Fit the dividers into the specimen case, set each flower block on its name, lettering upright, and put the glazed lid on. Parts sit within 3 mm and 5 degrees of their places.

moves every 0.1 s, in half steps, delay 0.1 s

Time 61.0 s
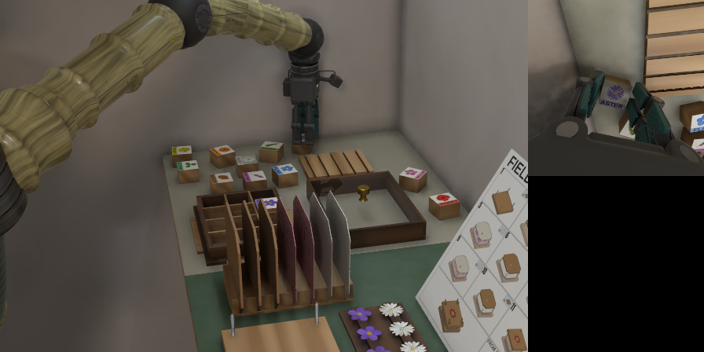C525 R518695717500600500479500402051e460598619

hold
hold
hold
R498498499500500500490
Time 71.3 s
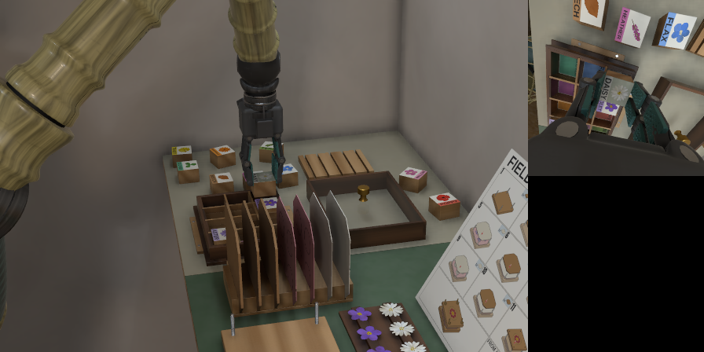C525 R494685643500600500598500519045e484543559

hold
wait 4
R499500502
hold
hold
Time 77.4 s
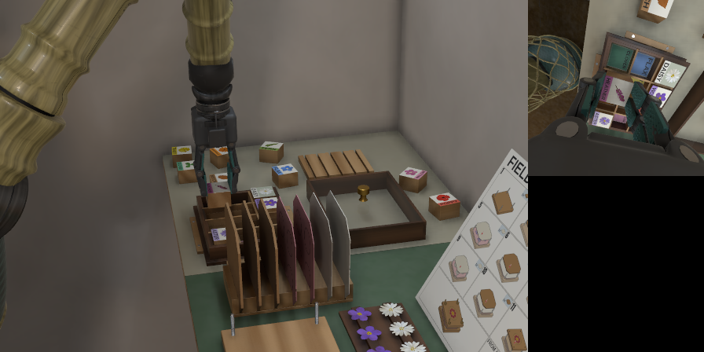C525 R471683626500600500598500519045e473529554

R498514496
R498508499
hold
hold
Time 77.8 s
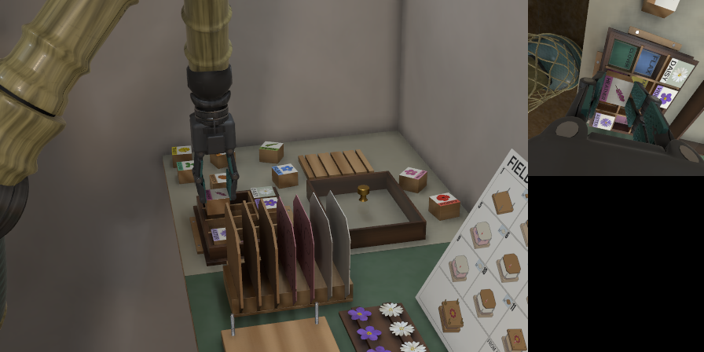C525 R471685625500600500598500519045e473530555

hold
R497504500
R496508502
R496512502
R497516500500500497500
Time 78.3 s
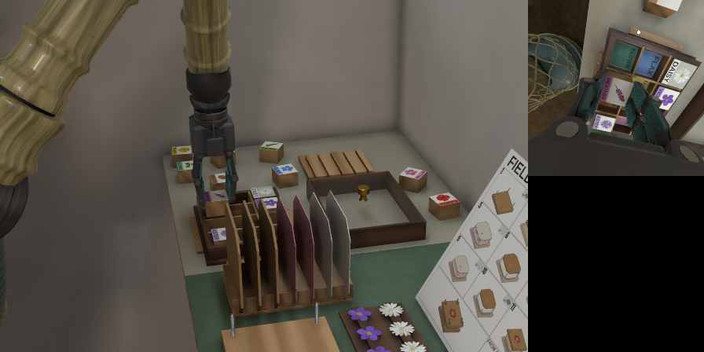C525 R471687626500600500598500519045e473531557

R498524499
R500528500
R500526500
R500520500502500501510
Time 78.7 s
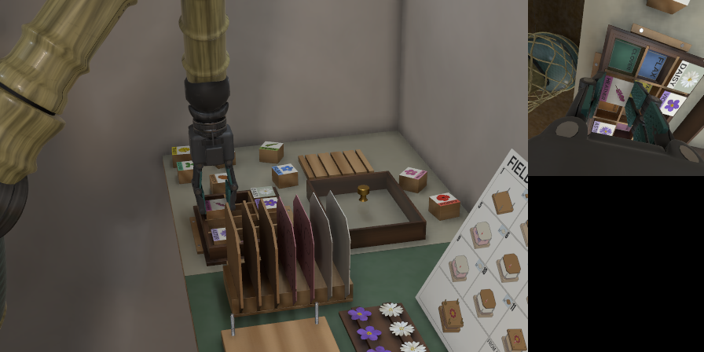C525 R471692626501600499598499519045e471533562

R500510500500500500506
hold
hold
R497498500
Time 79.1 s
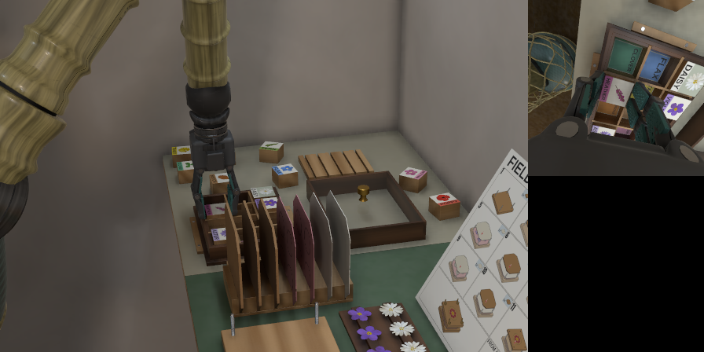C525 R471694626501600499598499519051e472534563

R497482503
R494468513
R484474547
R473488579
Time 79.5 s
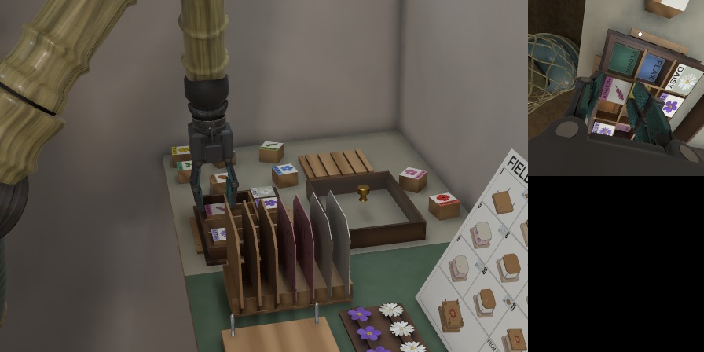C525 R469689630501600500598499519051e470532563

R467496600e492526553
R466498604502500501500e492532556
R467498602
R464500603
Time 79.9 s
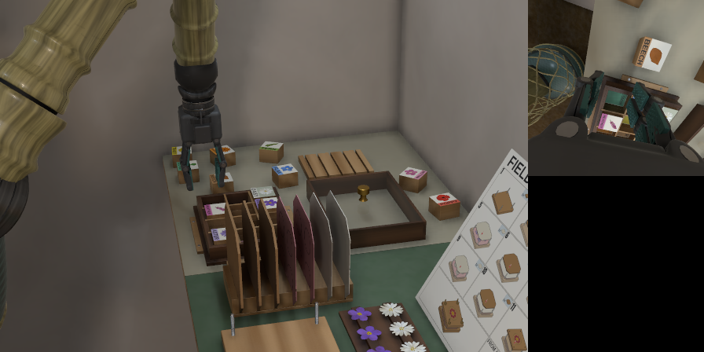C525 R462688652501600500598499519051e467538576

R462500606
R464500603
R469500594
R475502580502500501500e489536545
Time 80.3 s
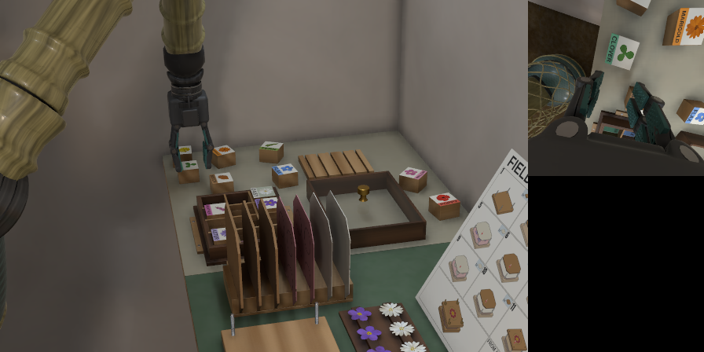C525 R454688674501600499598500519051e461546589

R482510556e495532535
R489518532e495524525
R494516513
R497510503
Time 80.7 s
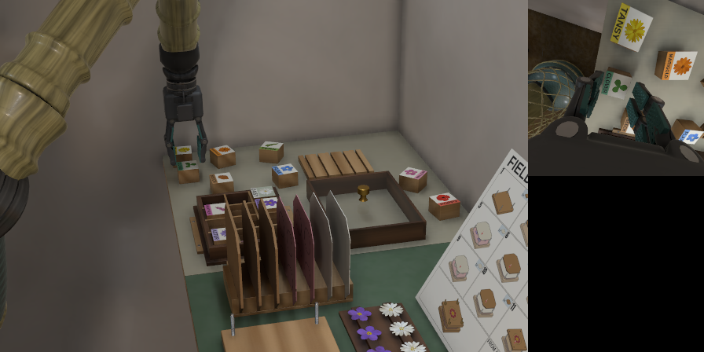C525 R451691682500600499598500519051e460552595

hold
hold
hold
R500510500
R502520501
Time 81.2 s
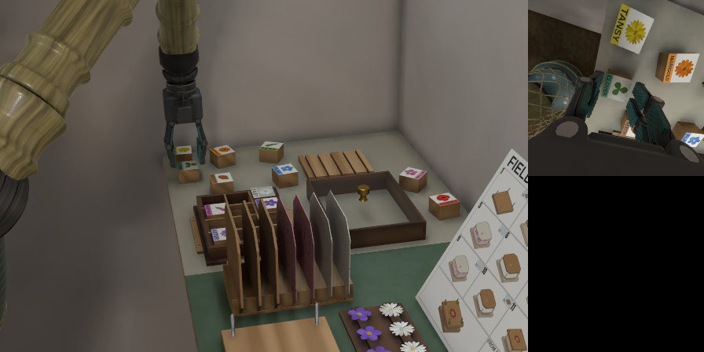C525 R451692683500600500598500519051e460552596

R502520501
R500512500
R498506499
hold
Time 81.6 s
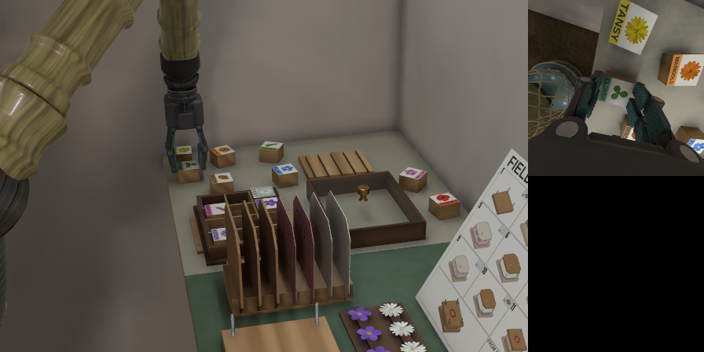C525 R451696683500600500598500519051e460554597

hold
R500500500500500500487
hold
hold
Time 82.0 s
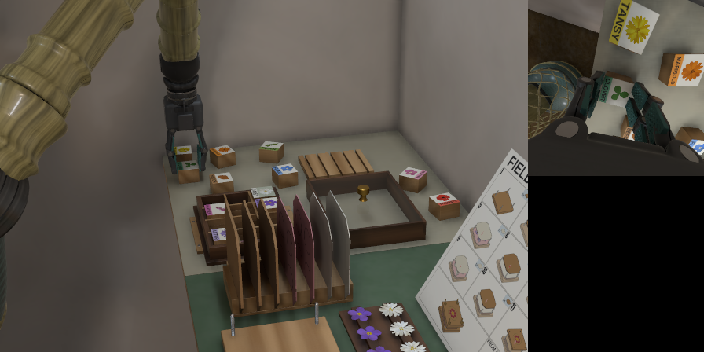C525 R451696683500600500598500519045e460554597

hold
R501496498500500500490
R501480498500500500490
R502462494
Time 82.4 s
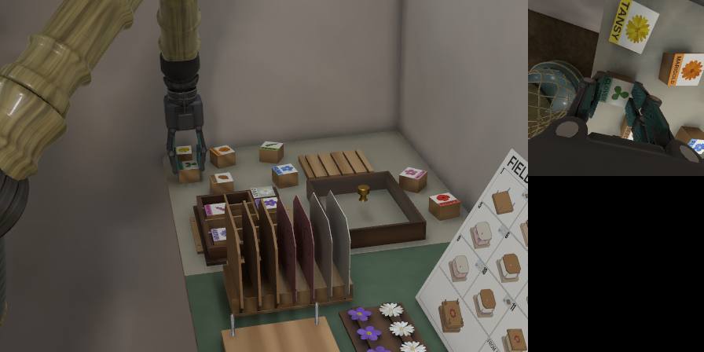C525 R451694682500600500598500519045e460553596

R507444480
R513436459
R524450434e522452435
R533472413
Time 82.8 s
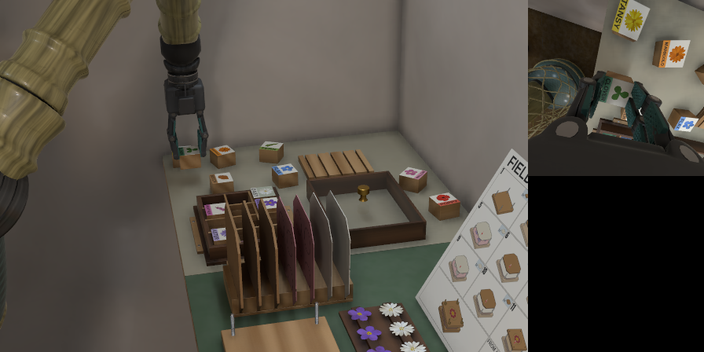C525 R454683674500600500598500519045e462543586

R539488403
R540496398
R537498399
R535500404e525476435
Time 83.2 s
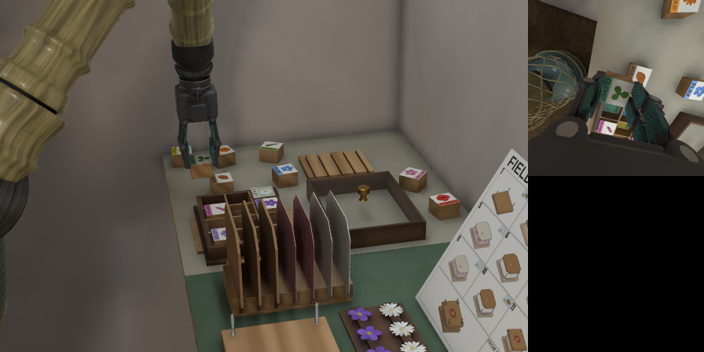C525 R463681652500600501598500519045e468535571

R530504421e523484447
R523510441
R514514465
R504516485
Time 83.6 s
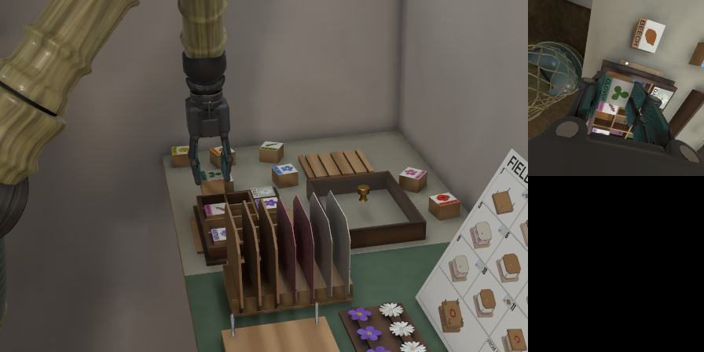C525 R468683639500600500598500519045e472533562

R501514496
R500508500
hold
hold
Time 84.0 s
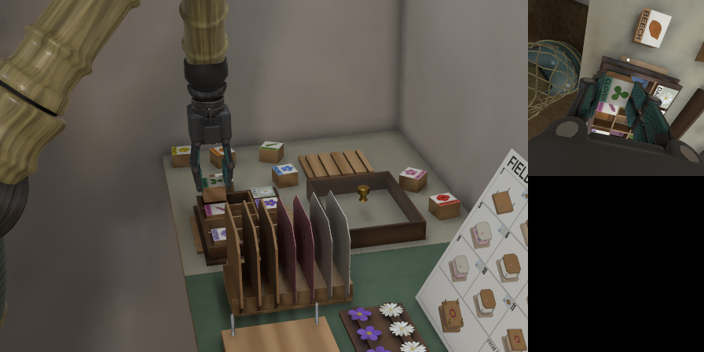C525 R469685638500600500598500519045e472534563

R498506499
R498512499
R500514500
R499514502
R497522500
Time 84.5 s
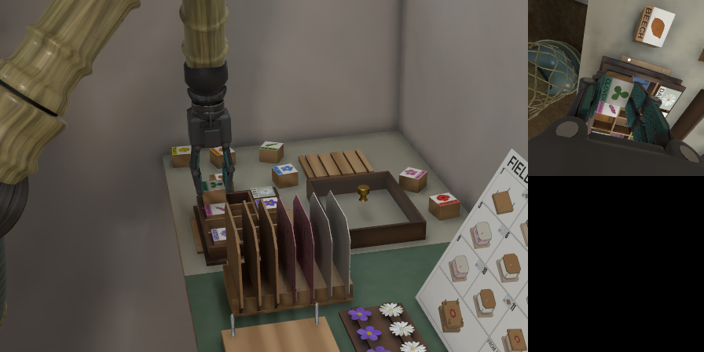C525 R468688638500600500598500519045e472535565

R498528499
R500528500
R500522500500500500510
R500512500500500500506
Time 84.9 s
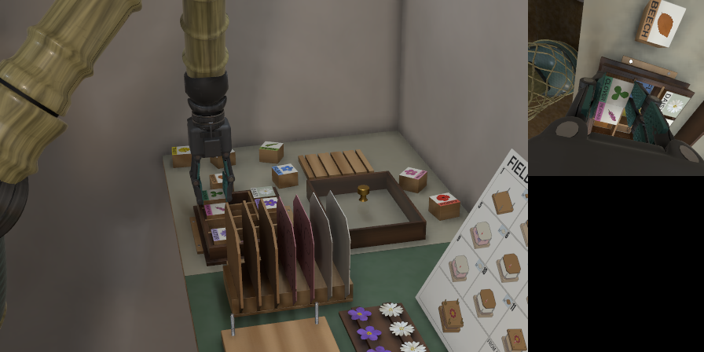C525 R468693638500600500598500519045e472538569

hold
hold
R500500500
R499486502
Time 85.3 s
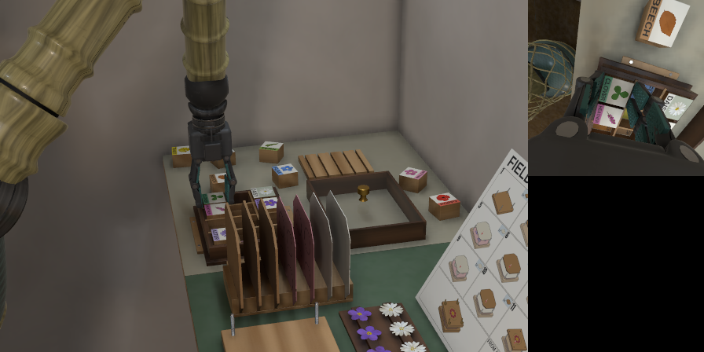C525 R468694638500600500598500519051e472538570

R498472509
R501472537500496500500
R502482569500490500500
R503494593498488499500e511538537
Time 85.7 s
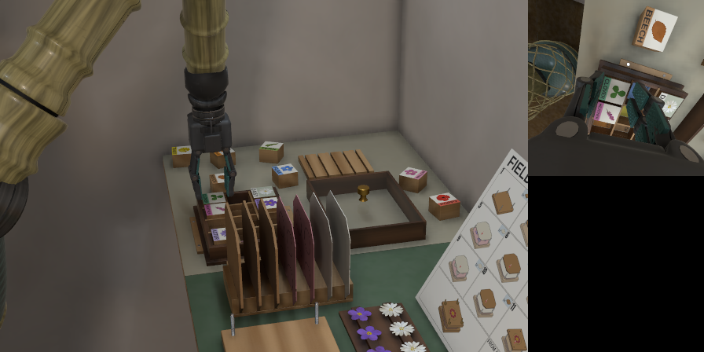C525 R468689643500600500598500521051e472539570

R502498601500486500500e511546546
R501498602500486500500e508548550
R501498602500486500500e503548552
R501502602503486500500
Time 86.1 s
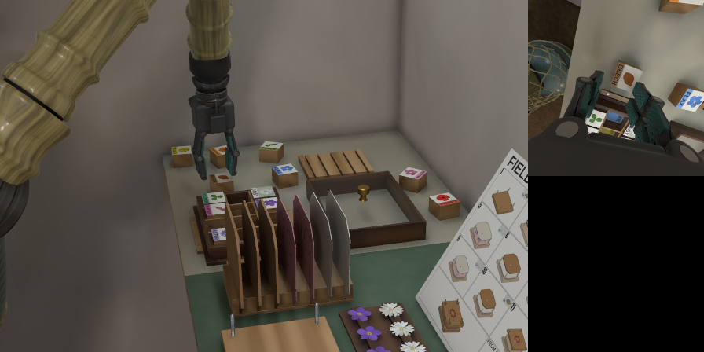C525 R469688665500600499595500531051e474549581

R503502603503486500500
R504500602503486500500
R501498599501486498500
R502500588501488498500
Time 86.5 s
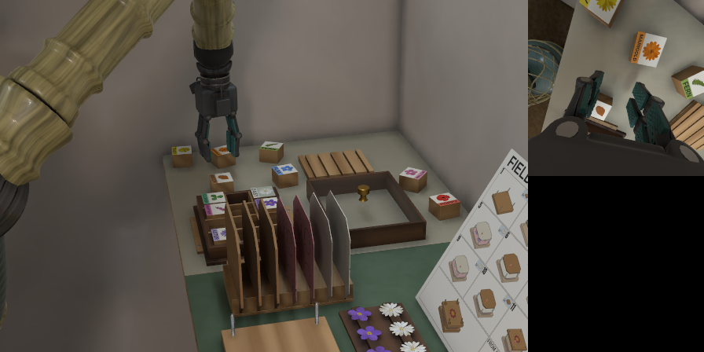C525 R469688688500600499591500541051e473561593

R501504574503490500500
R502512548
R501518524500498500500
R501514508
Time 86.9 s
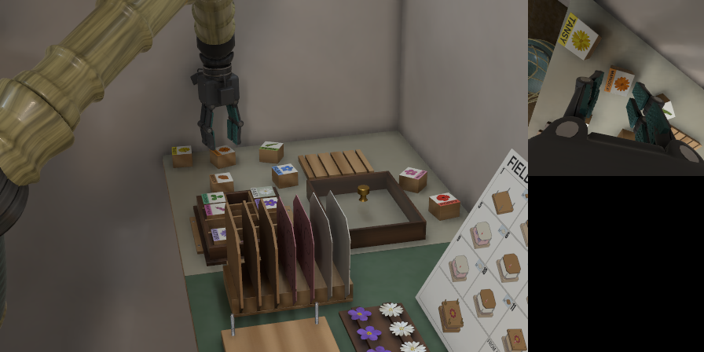C525 R469690701500600499589500546051e471569600

R499510502
hold
hold
R500500500
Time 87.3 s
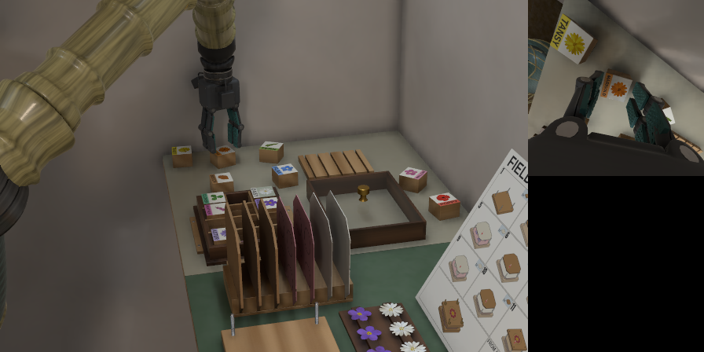C525 R469692702500600499589500547051e471570601

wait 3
R500506500501498498500
R498514499
R497516500500498500500
R500512500
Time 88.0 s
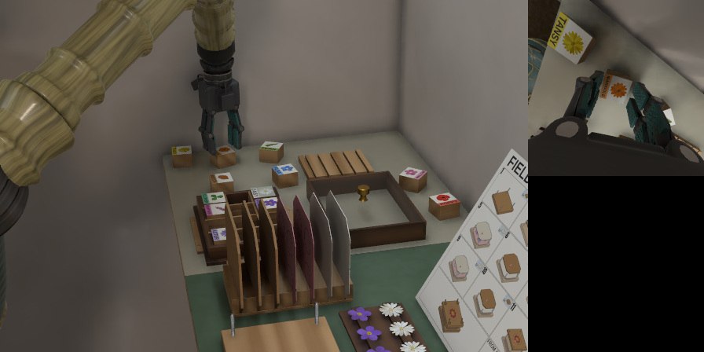C525 R469694702501600500588500547051e471571601

R500506500
hold
R498500499500500500487
hold
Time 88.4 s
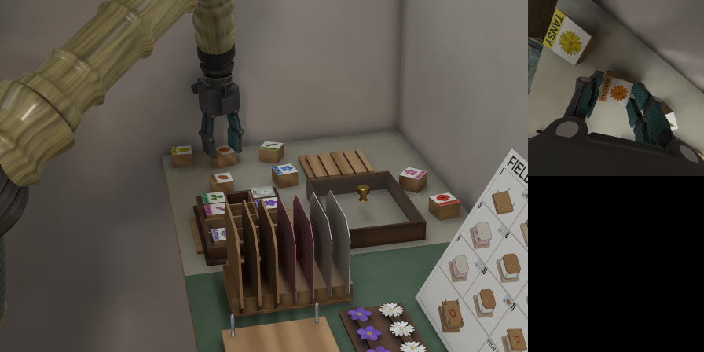C525 R469695702500600500588500548050e471571602

hold
hold
R500496500500500500490
R501482498500500500490e508496491
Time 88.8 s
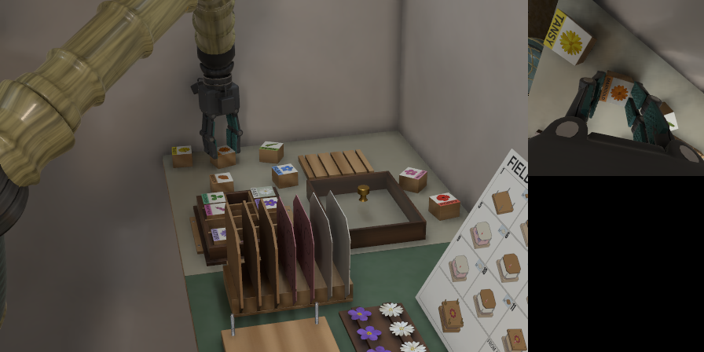C525 R469695702500600500588500548045e471571602

R499464494
R500446482500502500500
R501438464500504500500
R503450437500508500500
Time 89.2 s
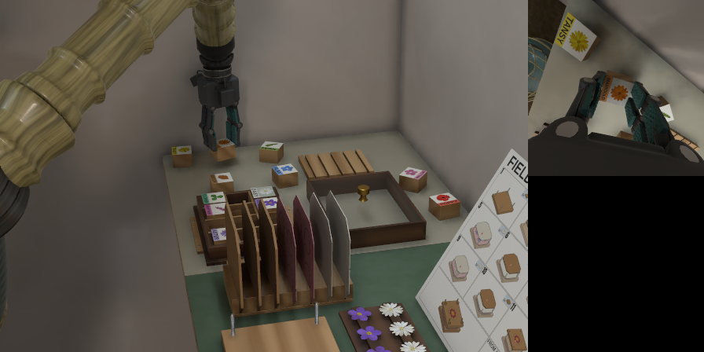C525 R469687699501600500588499547045e472563596

R503468414499508502500
R504484402499510502500
R502496398499510502500
R502500395499510502500e517454436
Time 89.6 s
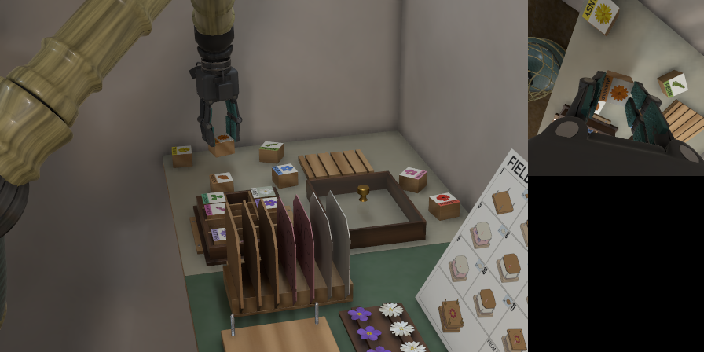C525 R470681680500600501591499541045e474550582

R503500393499510502500e515456435
R504500394499510502500e508456437
R504500394497512500500e504458439
R503498396498512499500e503460437
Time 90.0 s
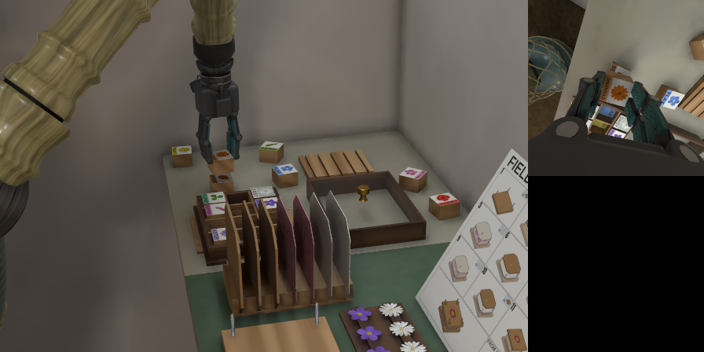C525 R471681657500600501594500534045e476540568

R503500396498510499500e500462438
R504500394497510500500e499464439
R503500396499510502500
R502500400499510502500
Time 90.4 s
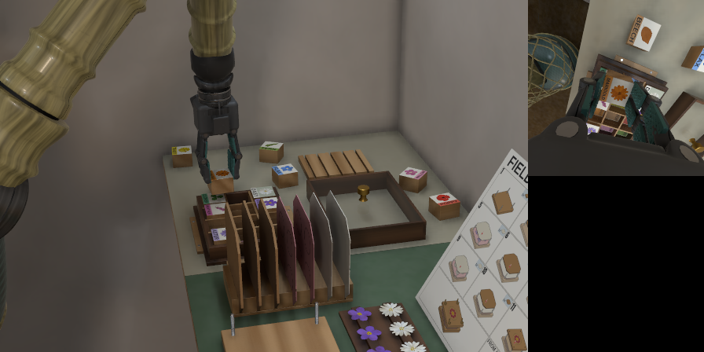C525 R472681634500600500597500526045e476532554

R503500406497510500500
R503504424498508499500
R501510446
R500516472497502500500
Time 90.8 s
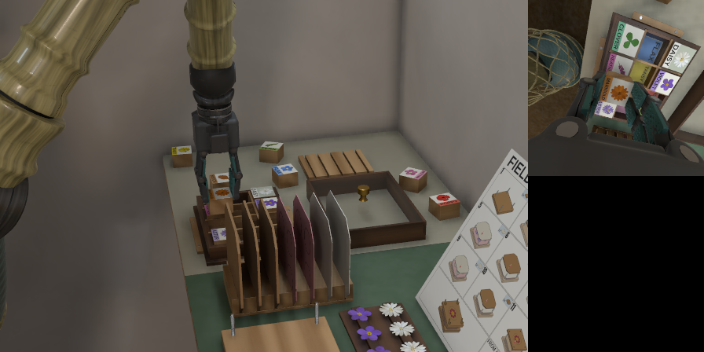C525 R473682616500600501598500519045e474527545

R500516490
R500512497
R498506499
R498502499
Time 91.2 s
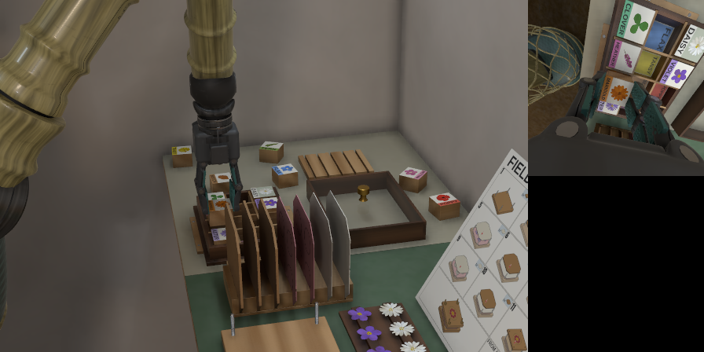C525 R473685613500600499598500519045e474528547

hold
hold
hold
R500504500501500498500
R500510500501500496500
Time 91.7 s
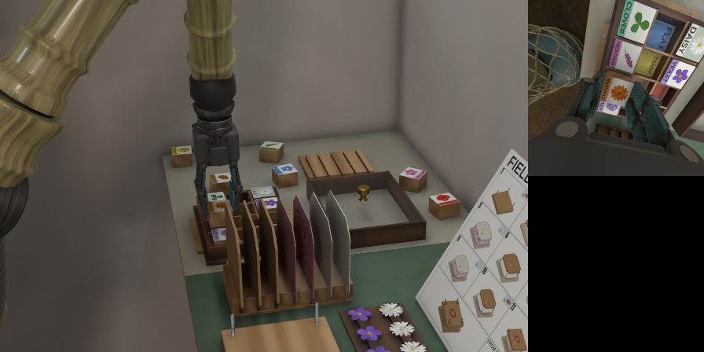C525 R473685613500600500598500519045e474528547

R497514500
R496516502
R500522500
R501526498
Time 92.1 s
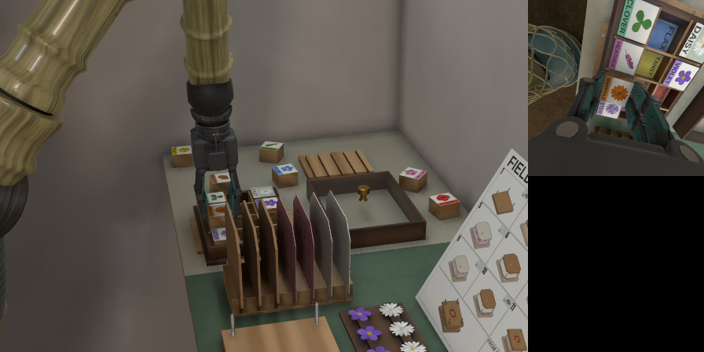C525 R473689613502600500598498519045e472528552

R500524500
R500518500500500500510
R500508500500500500506
hold
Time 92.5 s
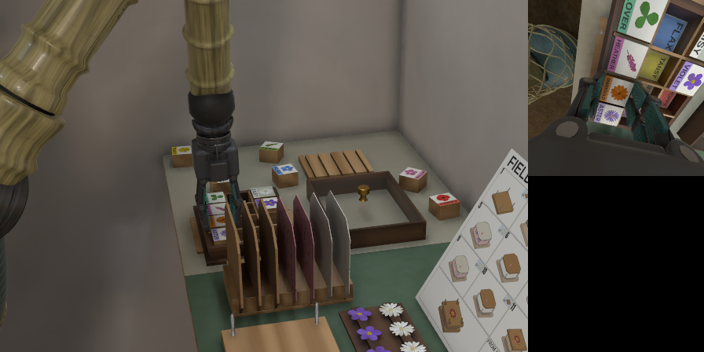C525 R473694613501600500598499519055e473530556

hold
R497496500
R499484502e505494481
R501468506500502500500
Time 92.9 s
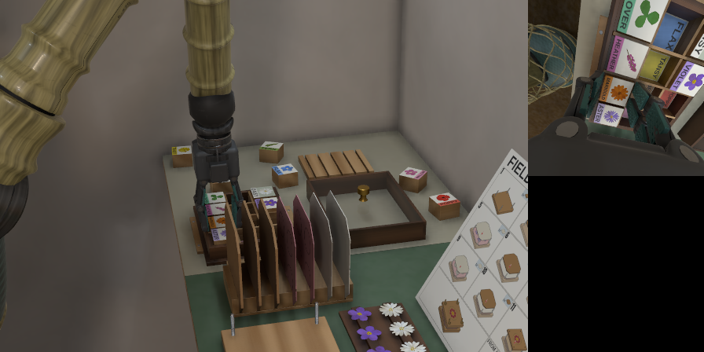C525 R473693613501600500598499519051e473530554

R509466530500506500500
R516474562500510500500
R524486587500514500500
R526496597500516500500
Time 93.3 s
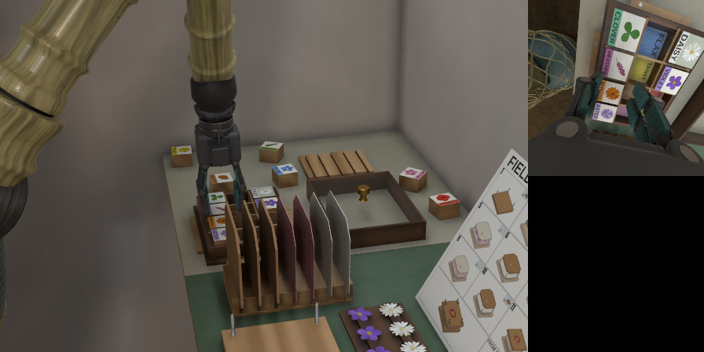C525 R475686622502600500599498513051e474531555

R528500598500516500500
R526500600500516500500e513540550
R526500600502516501500e510542550
R528500601502516501500e503540552
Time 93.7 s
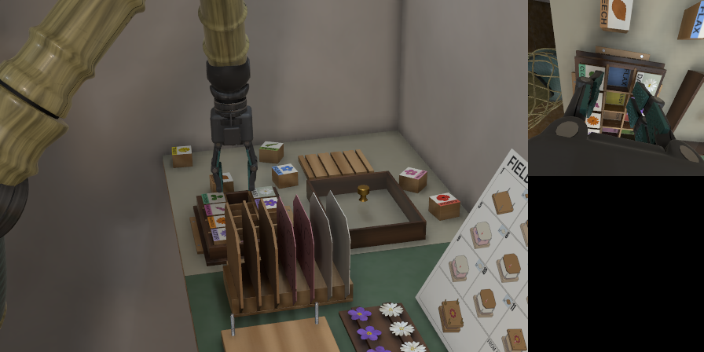C525 R481686644501600499600499501051e476540567

R528500601501514498500e500542557
R526500600501514498500
R526500600501516498500
R526500600503516500500
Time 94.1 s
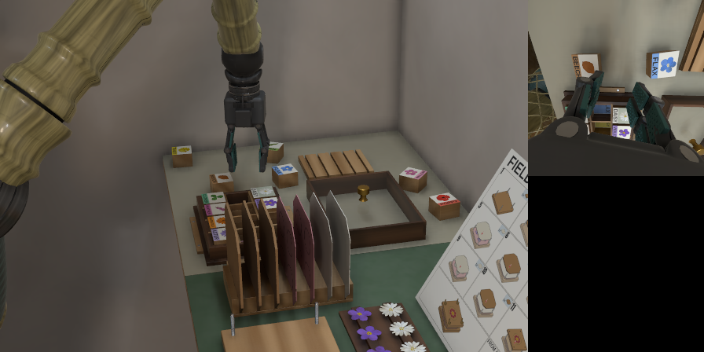C525 R487686666500600499599500489051e476549580

R526500600503516500500
R528500598501516498500
R528500598501516498500
R526502597501516498500e491566558
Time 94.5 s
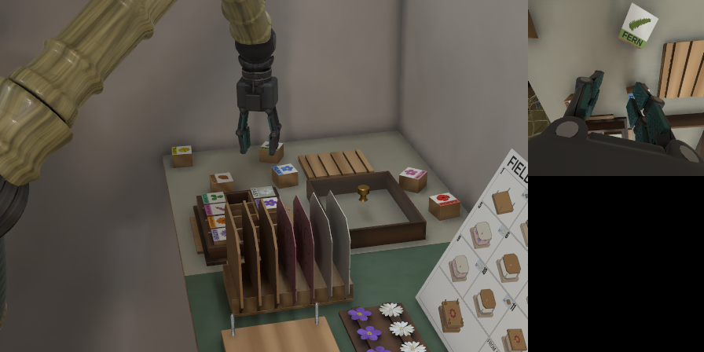C525 R493686688500600499597500477051e473562593

R523506584501514498500
R519514568501510498500
R511522543503506500500
R505524519
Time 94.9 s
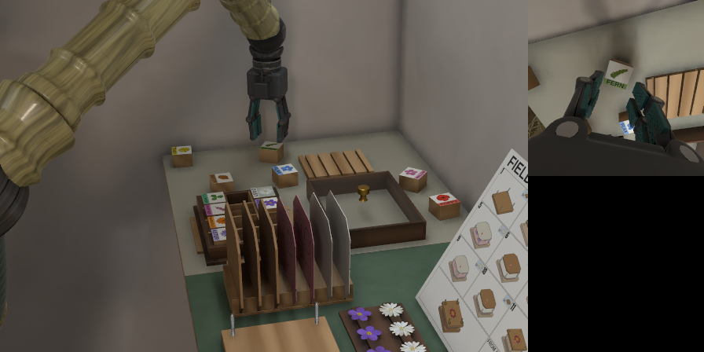C525 R497688705500600499595500469051e472575603

R503518505501502498500
R503510500
hold
R498502499
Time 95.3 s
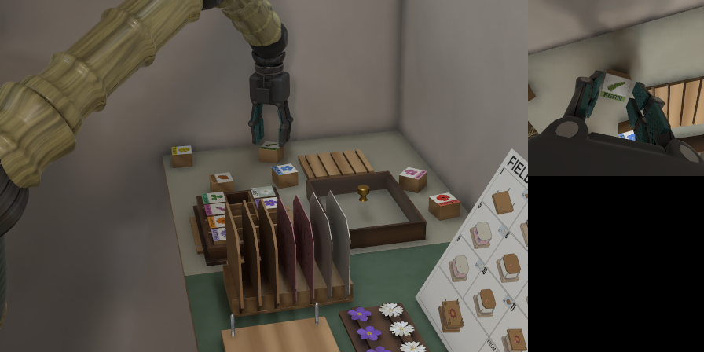C525 R498691706500600500595500467051e472577604

hold
hold
R500508500
R498516499500498500500
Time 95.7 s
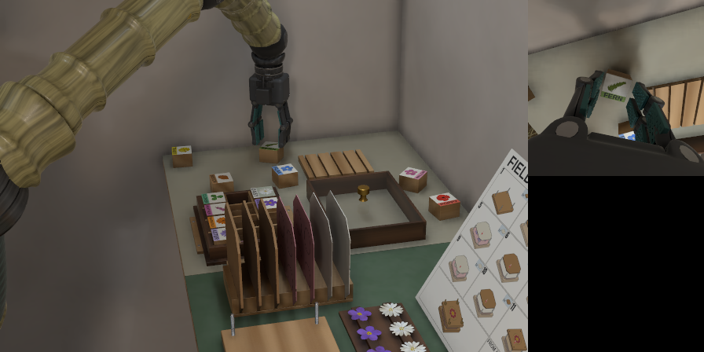C525 R497692706500600500595500467051e472577604

R498518499
R500512500
hold
R498500499
